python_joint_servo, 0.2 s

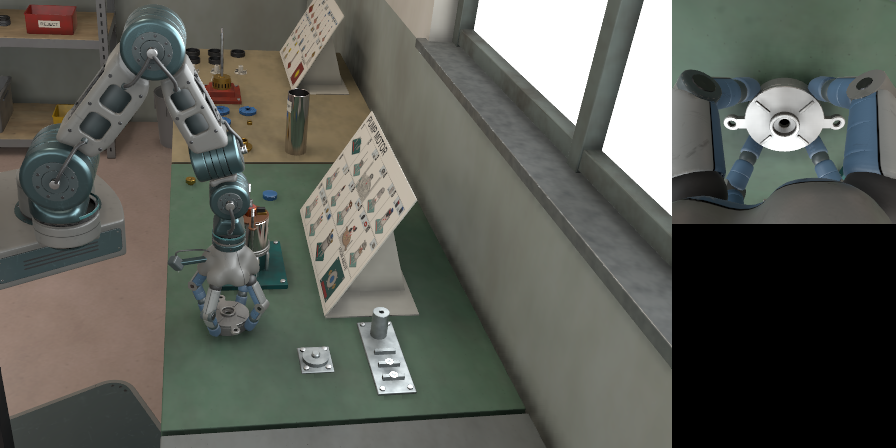R joints 103 -74 28 135 0 17 -59, 262 -293 20, 0 0 -100, 87 50 0, 73, tips 0 -45 157, 46 0 157, 0 46 157, -46 0 157. Torso joints 581. Base. Camera -338 -1310 919, 55 66 -50, 80 -60 8
arm.servo_j([1.801, -1.300, 0.497, 2.352, -0.001, 0.293, -1.024])
arm.gripper.move(0.073)
arm.move_thumb(0.000, -0.045, 0.157)
arm.move_index(0.046, 0.000, 0.157)
arm.move_middle(0.000, 0.046, 0.157)
arm.move_ring(-0.046, 0.000, 0.157)
torso.move(0.581)
base.move(0.000, 0.000, 0.000)

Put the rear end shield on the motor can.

arm.servo_j([1.801, -1.300, 0.478, 2.356, 0.000, 0.307, -1.024])
arm.gripper.move(0.058)
arm.move_thumb(0.000, -0.026, 0.151)
arm.move_index(0.015, 0.000, 0.147)
arm.move_middle(0.000, 0.016, 0.147)
arm.move_ring(-0.015, 0.000, 0.147)
